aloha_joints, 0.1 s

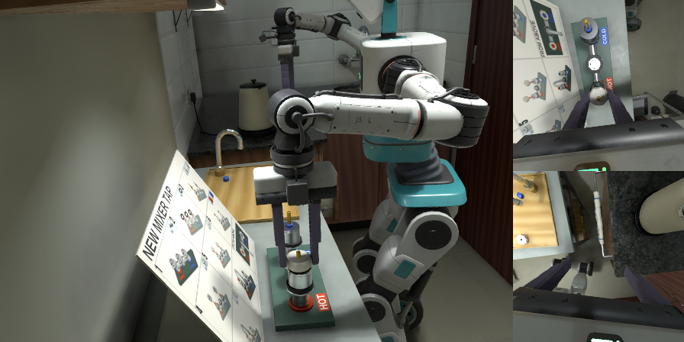R joints 120 53 -97 109 -67 100 -123, 400 -241 1069, 0 0 -100, 0 -100 0, 128. L joints 98 102 -86 80 86 -101 -99, 270 680 959, 0 0 -100, -97 -24 0, 44. Torso joints 342. Base. Camera 188 1274 1367, 22 -90 -37, -98 -20 -9
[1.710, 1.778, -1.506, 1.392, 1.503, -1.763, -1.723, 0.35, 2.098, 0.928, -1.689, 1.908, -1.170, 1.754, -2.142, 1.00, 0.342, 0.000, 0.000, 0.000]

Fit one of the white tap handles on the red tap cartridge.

[1.708, 1.779, -1.509, 1.393, 1.506, -1.758, -1.723, 0.45, 2.098, 0.928, -1.689, 1.908, -1.170, 1.754, -2.142, 1.00, 0.343, 0.000, 0.000, 0.000]
